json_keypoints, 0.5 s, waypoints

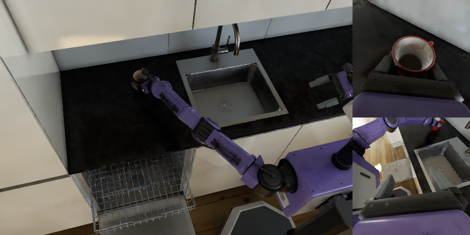R 336 -66 1241, 18 79 -59, 98 -19 5, 94. L 791 569 968, 78 35 -52, 41 -91 0, 78. Camera -239 711 2191, 52 -18 -83, -26 -97 4
{"right": {"points": [314.8, -160.4, 1311.3, 280.2, -55.3, 1237.8, 392.0, -76.4, 1243.4]}, "left": {"points": [697.4, 526.9, 1029.7, 811.3, 523.6, 967.8, 771.4, 613.4, 967.7]}}

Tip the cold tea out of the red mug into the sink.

{"right": {"points": [314.6, -160.3, 1311.5, 279.9, -55.2, 1238.0, 391.8, -76.2, 1243.5]}, "left": {"points": [688.7, 522.4, 1068.7, 800.6, 523.8, 1006.8, 764.8, 604.5, 1006.9]}}
